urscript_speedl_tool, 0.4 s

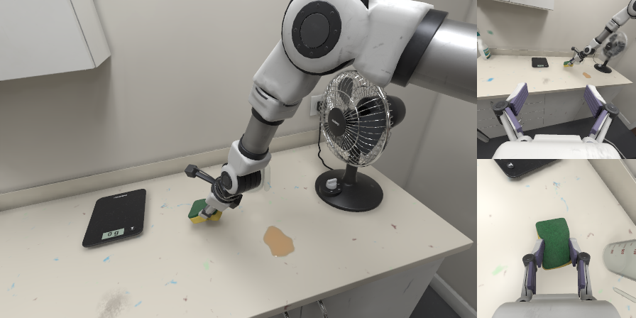R -123 474 509, -47 77 43, 38 -27 89, 44. L -284 225 -129, 0 16 99, 100 -9 1, 96. Camera 562, -4 54 84, 100 8 0

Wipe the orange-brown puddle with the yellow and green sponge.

speedl(in_tool([-0.193, 0.074, -0.094, 0.04, 0.32, 0.24]), a=5) # right
rq_move(141) # right
speedl(in_tool([0.000, 0.000, 0.000, 0.00, 0.00, 0.00]), a=5) # left
rq_move(0) # left
